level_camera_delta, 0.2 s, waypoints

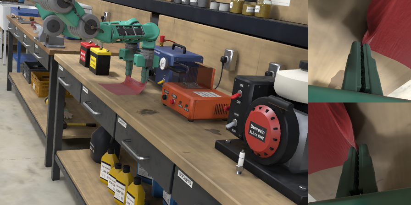R 3 444 2025, 0 100 0, 93 0 36, 3. L -80 444 2162, -1 100 1, -74 0 -67, 2. Base. Camera 486, 3 25 97, 99 -12 0

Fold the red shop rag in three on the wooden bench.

R487495492500479500502 L487494492500523500498 B500500500
